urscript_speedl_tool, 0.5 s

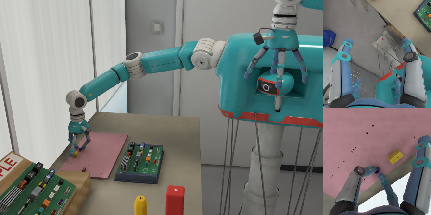R -341 630 1172, -1 100 0, -99 -1 11, 11, tips 0 -12 123, 96 0 108, 0 13 123, -95 0 110. L 308 209 794, 0 100 0, -97 0 24, 126, tips 0 73 123, 73 0 123, 0 -73 123, -73 0 123. Base. Camera 1512, 1 35 94, 100 -2 0

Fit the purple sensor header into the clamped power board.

speedl(in_tool([-0.001, 0.000, 0.010, 0.00, 0.00, 0.00]), a=5) # right
rq_move(255) # right
set_thumb([0.000, 0.007, -0.005]) # right
set_index([-0.005, 0.000, 0.005]) # right
set_middle([0.000, -0.009, -0.005]) # right
set_ring([0.003, 0.000, 0.003]) # right
speedl(in_tool([0.000, 0.000, 0.000, 0.00, 0.00, 0.00]), a=5) # left
rq_move(0) # left
set_thumb([0.000, 0.000, 0.000]) # left
set_index([0.000, 0.000, 0.000]) # left
set_middle([0.000, 0.000, 0.000]) # left
set_ring([0.000, 0.000, 0.000]) # left
set_base([0.000, 0.000, 0.000])
